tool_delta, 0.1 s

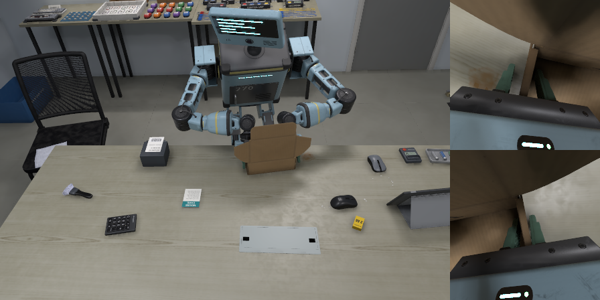R 32 1141 1173, -6 90 -44, -99 -12 -12, 19. L 255 1148 1199, 16 91 -39, -99 12 -12, 40. Base. Camera 1169, -4 66 75, 100 6 0

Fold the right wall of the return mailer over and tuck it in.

R493498520498499499497 L495499518501502500501 B500500500
